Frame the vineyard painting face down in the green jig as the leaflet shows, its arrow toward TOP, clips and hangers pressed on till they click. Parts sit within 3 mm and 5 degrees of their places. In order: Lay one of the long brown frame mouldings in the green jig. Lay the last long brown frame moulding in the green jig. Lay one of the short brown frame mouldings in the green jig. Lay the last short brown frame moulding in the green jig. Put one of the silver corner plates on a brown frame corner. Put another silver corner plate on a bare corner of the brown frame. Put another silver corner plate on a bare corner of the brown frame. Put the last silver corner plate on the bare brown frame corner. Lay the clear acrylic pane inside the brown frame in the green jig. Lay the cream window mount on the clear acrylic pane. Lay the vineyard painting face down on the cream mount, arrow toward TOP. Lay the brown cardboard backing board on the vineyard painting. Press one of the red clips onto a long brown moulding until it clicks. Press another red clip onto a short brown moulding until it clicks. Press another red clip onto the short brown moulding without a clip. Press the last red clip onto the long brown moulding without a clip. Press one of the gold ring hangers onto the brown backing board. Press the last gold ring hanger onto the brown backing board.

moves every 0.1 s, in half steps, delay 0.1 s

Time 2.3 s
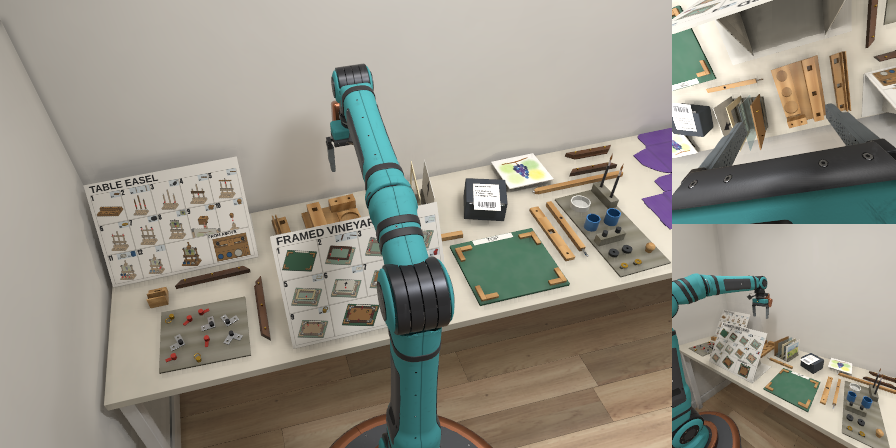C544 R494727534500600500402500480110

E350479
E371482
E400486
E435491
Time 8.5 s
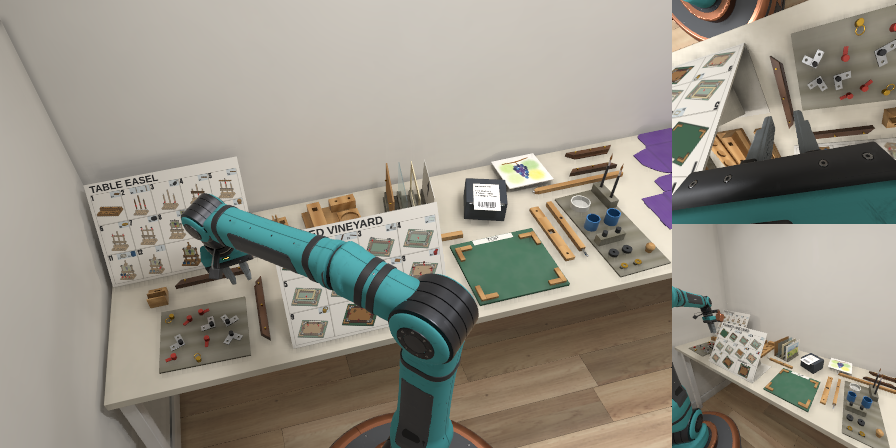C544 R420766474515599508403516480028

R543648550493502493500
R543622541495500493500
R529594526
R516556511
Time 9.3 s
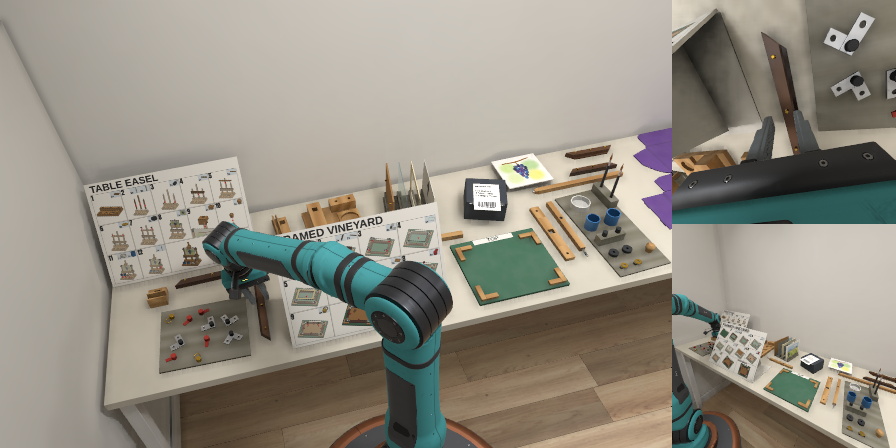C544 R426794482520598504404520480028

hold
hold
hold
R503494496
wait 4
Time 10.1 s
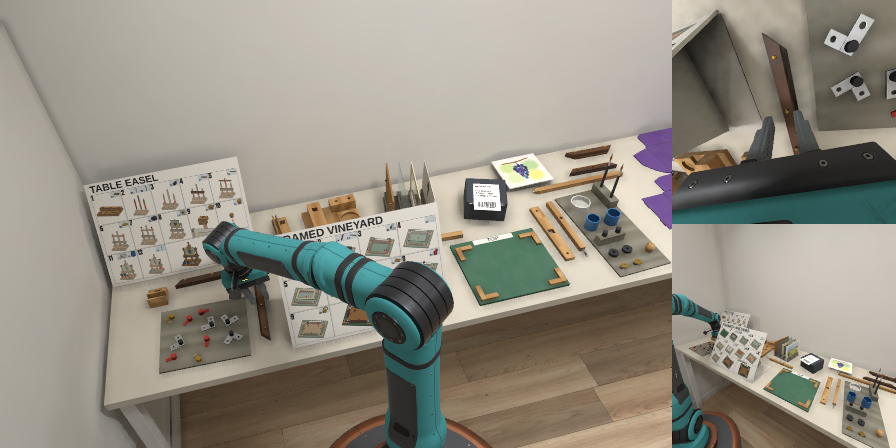C544 R427794482520598504404520480028

R502514500
R502532500
R502546500
R500548500
R500534498
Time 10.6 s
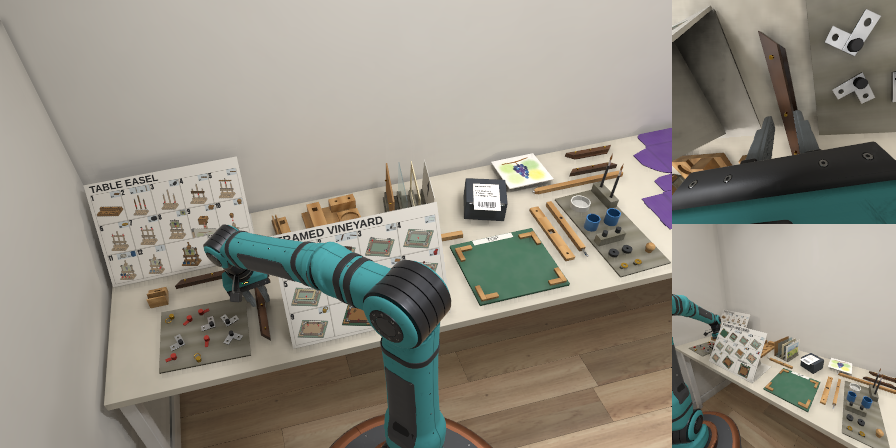C544 R427798482520598504404520480028

hold
hold
hold
R502498498500500500472
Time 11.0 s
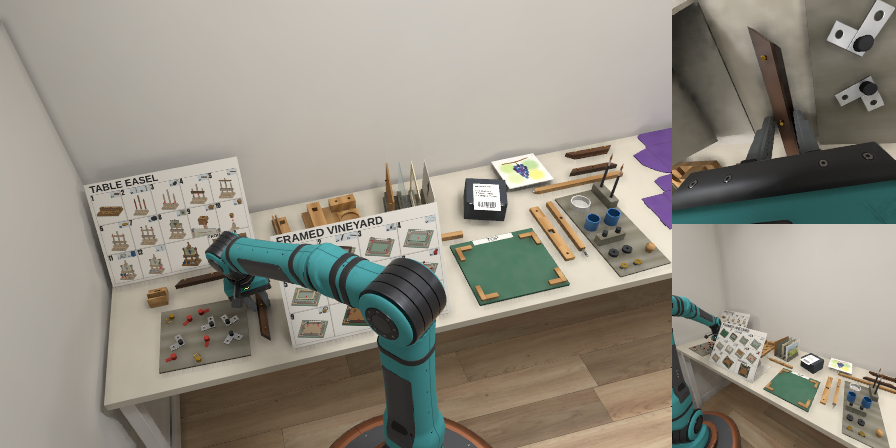C544 R426802482520598504404520480028

hold
hold
hold
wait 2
R502476498
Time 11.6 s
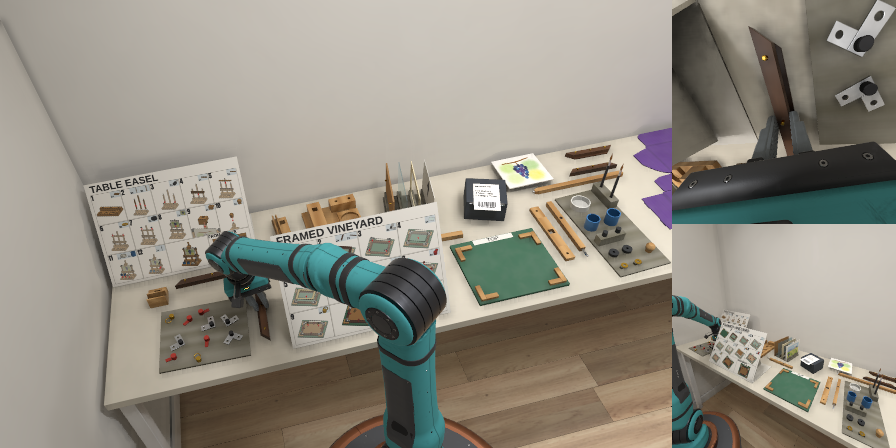C544 R426802482520598504404520480018

R500450502
R493412515500494502500
R483382533499486504500
R473368560499474504500
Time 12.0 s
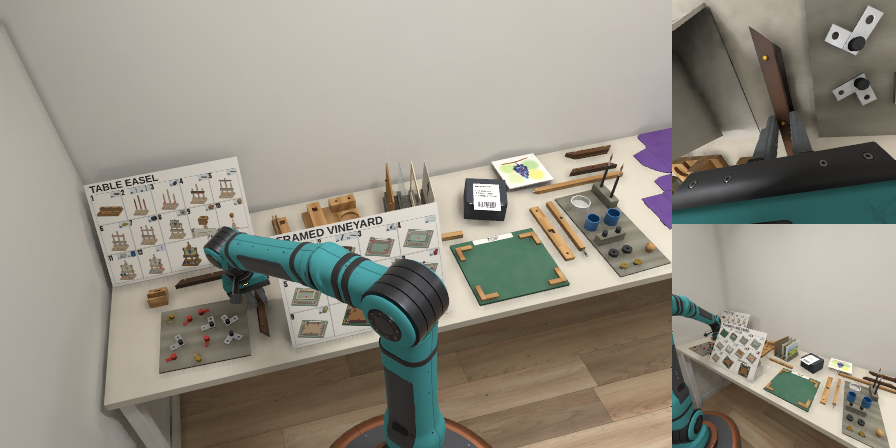C544 R426797483520598504404520480017

R468366583497464503500
R477372601497456505500
R497376611496450505500
R533386612495448507500
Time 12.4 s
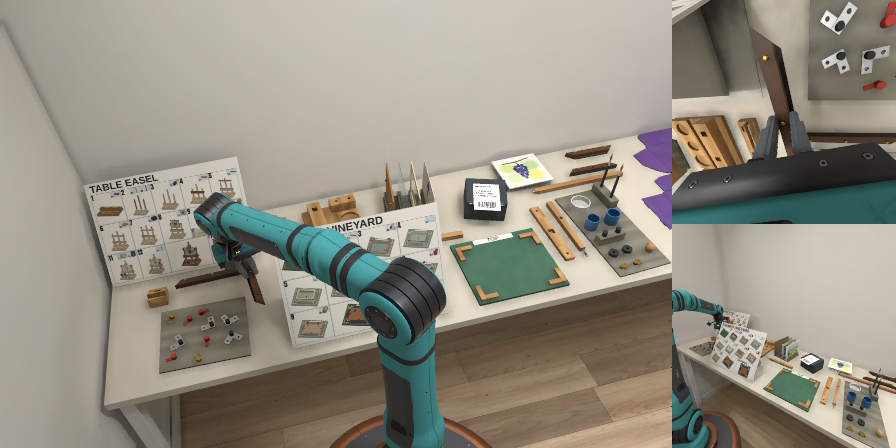C544 R421776494517598506408518464017

R570396609497446505500
R606416597497450505500
R630436583497454505500
R649456566498460503500
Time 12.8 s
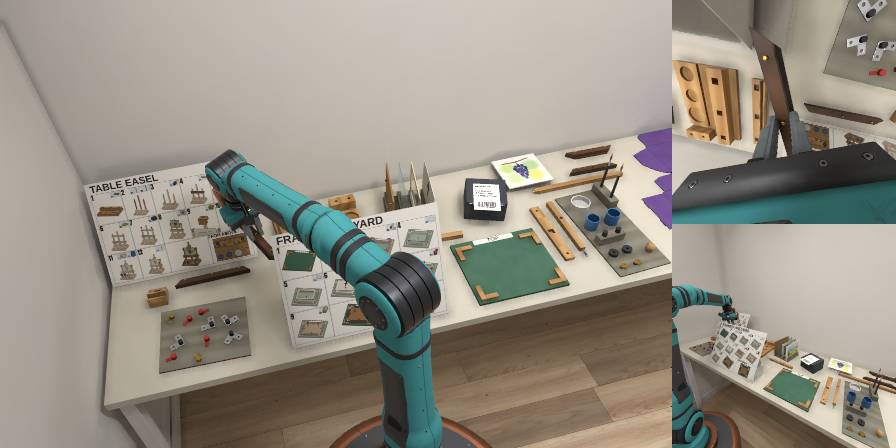C544 R429760511511599507422513439017

R660472554497464503500
R667484545497468500500
R668492539497472500500
R670496535497474500500
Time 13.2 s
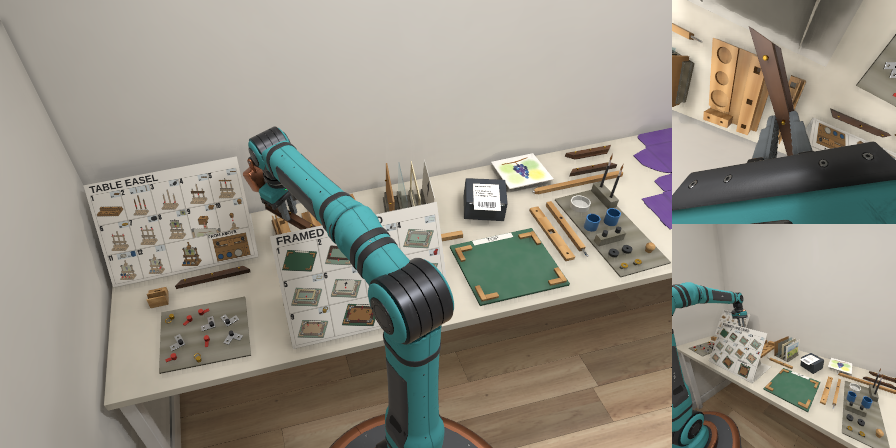C544 R452755521507600507436510424017

R671498532497474500500
R673498531498474501500
R672498532498474501500
R671502531497474499500
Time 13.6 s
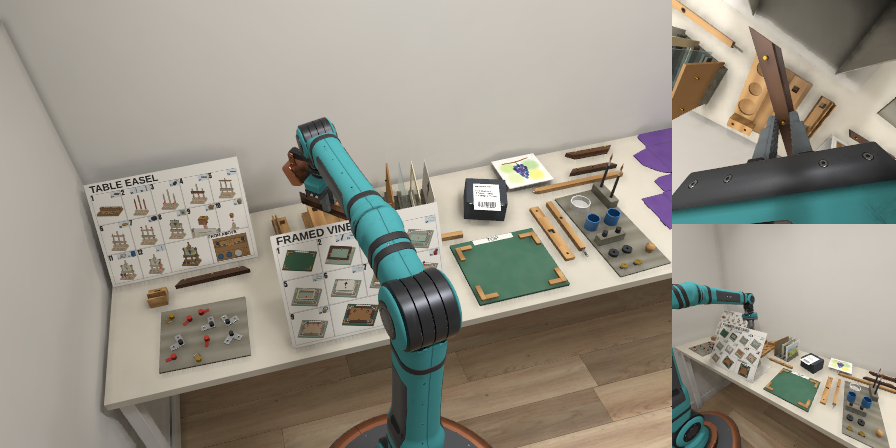C544 R475754526506600506446508416017

R672506527497474499500
R670510524497472499500
R671516521496472500500
R672522516496472500500
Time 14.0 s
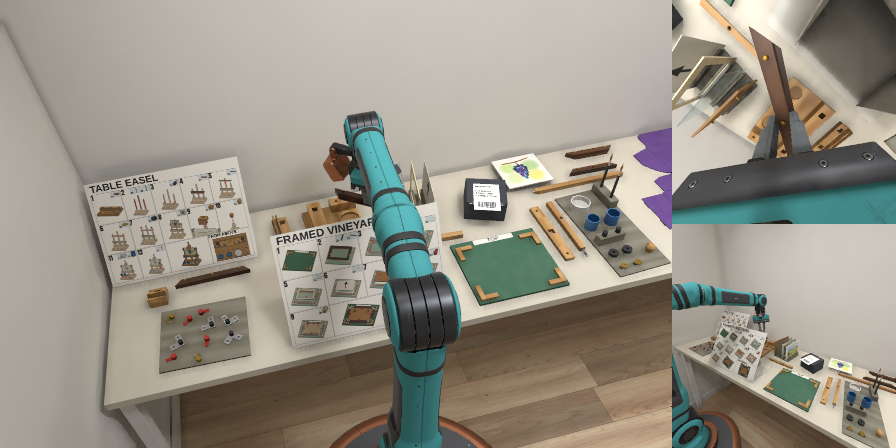C544 R505755532503600505461506408017

R671530512496470500500
R670538504496470499500
R668544499496468499500
R665552495495468497500
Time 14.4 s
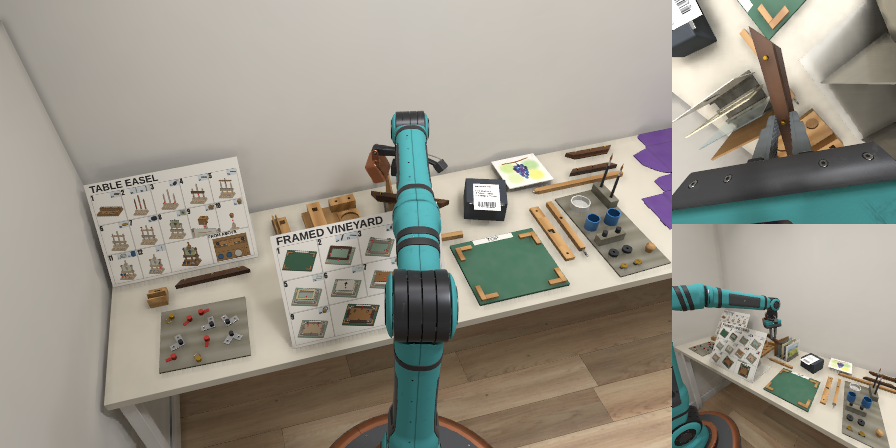C544 R532759534502600503476504403017

R663558490495468497500
R660566486495468497500
R657572479496468498500
R653578475496468498500
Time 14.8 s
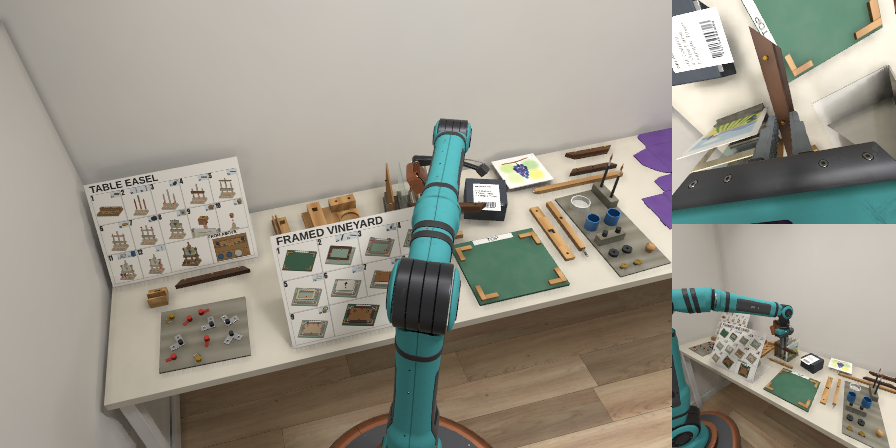C544 R558767533502600502494502400017

R650584470496468498500
R641588468496468498500
R627592467494470498500
R592586475496478498500
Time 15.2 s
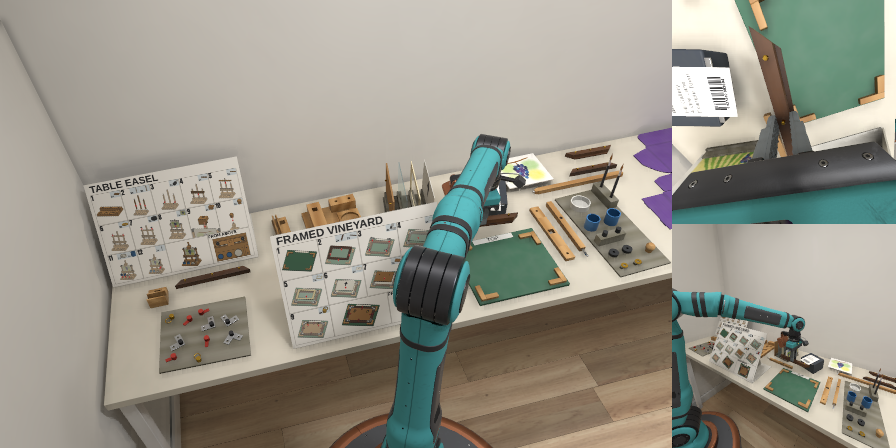C544 R581780530501600500512500401017

R555574483496486497500
R524548490
hold
hold
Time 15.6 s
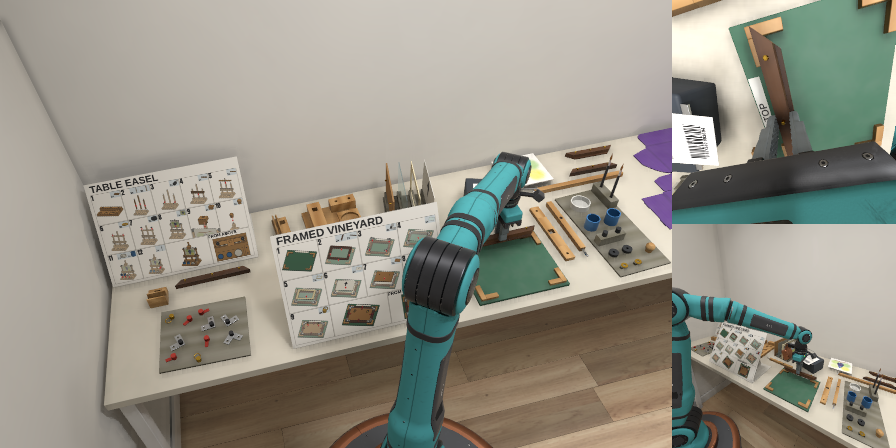C544 R593792527502600498522497402017

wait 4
R498498498
R497498497
hold
hold
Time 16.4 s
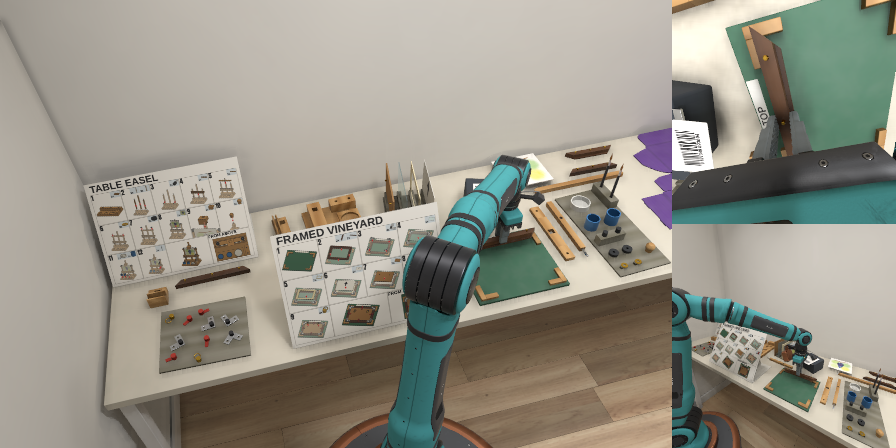C544 R594794526502600498522497402017

hold
hold
R498506498518500502500
R497512497532500503500
R497516495532500503500
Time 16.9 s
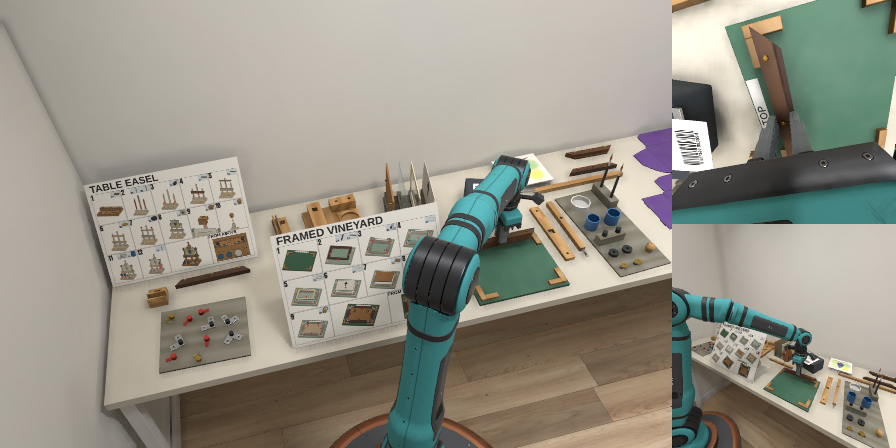C544 R593794526502600499522498402017

R497516495522500501500
R497514497
R492512498
R492508498500500502500
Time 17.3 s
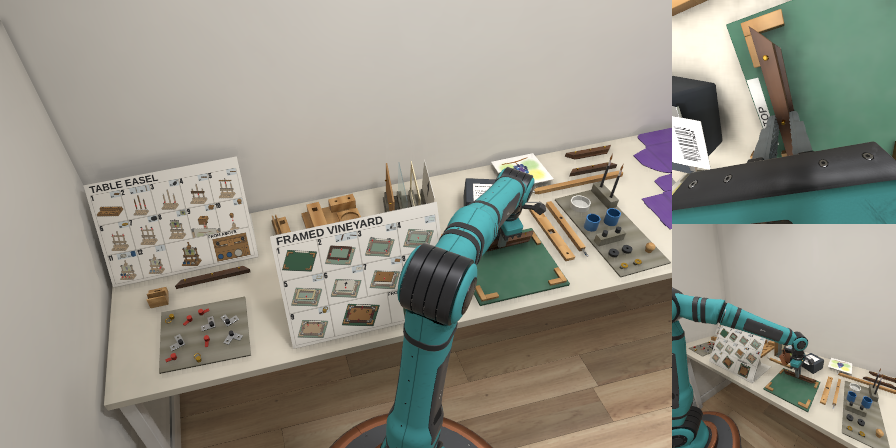C544 R593797526501599513522512403017

R494508499499500504500
R498510500499500506500
R500512502499500506500
hold
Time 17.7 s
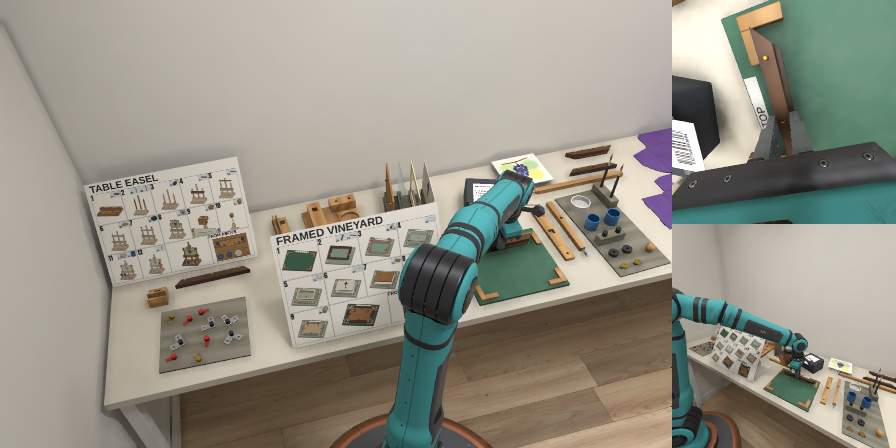C544 R592799526499599513522513403017

R500504500499500504500
R500502500
hold
hold
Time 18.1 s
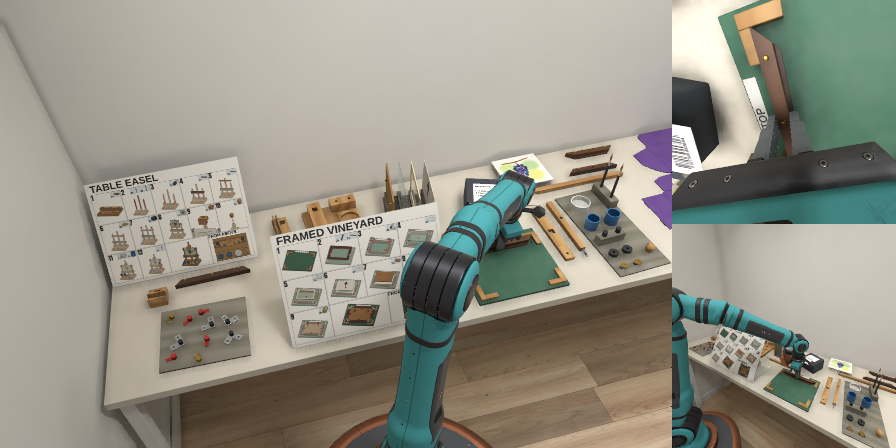C544 R592800526498599512522512403017

R500502500502500500519
hold
hold
hold
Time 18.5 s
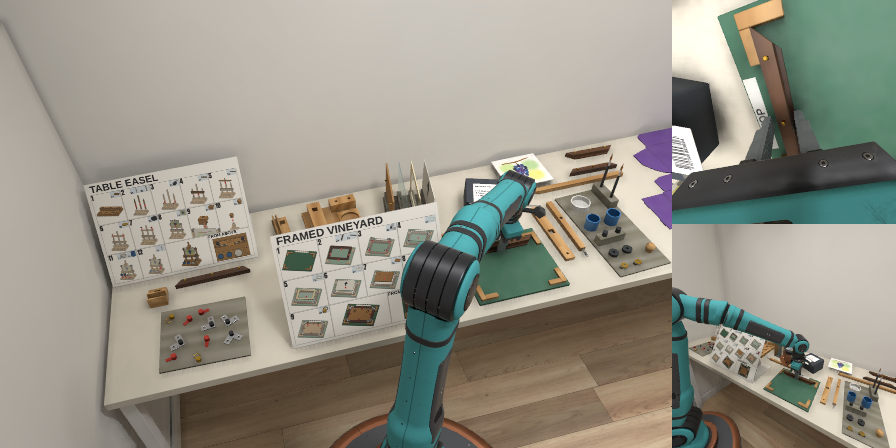C544 R593800527497599512522512403037

R498492498
R498474498
R496448499500500500492
R479414510
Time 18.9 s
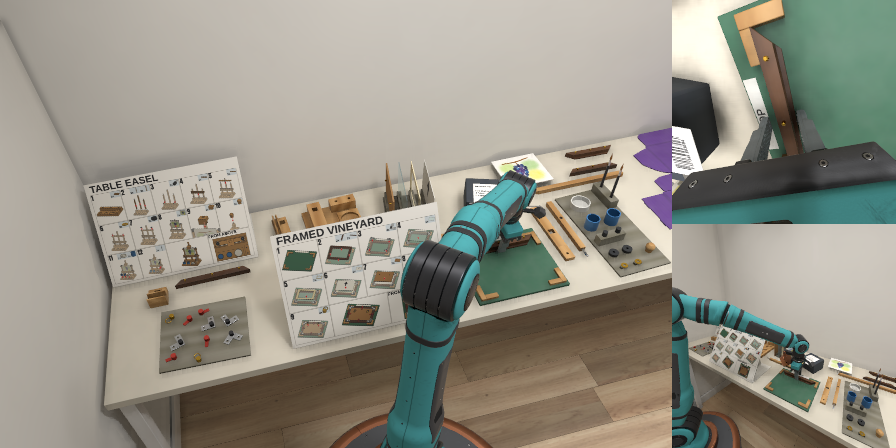C544 R593800527497599512521513403036

R458390523498500500500
R426382539
R399384551496498499500
R380394553
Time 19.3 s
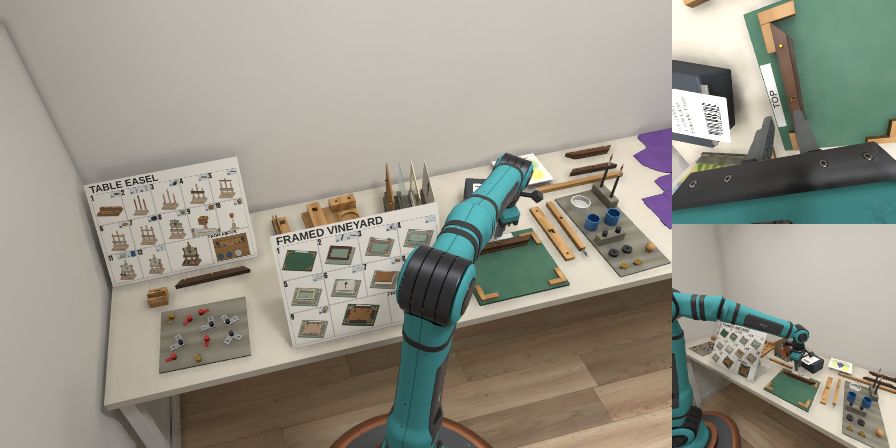C544 R588785530497599512521512403028

R367402552
R356412545498498500500
R348418537
R340428527498500500500
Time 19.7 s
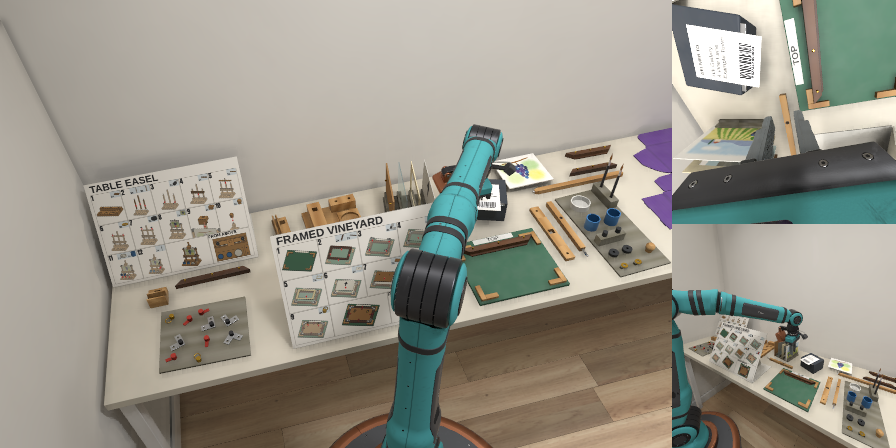C544 R568770538498599510522510403028

R336436517498500501500
R332448508498500501500
R330456500498498501500
R328468491498498501500
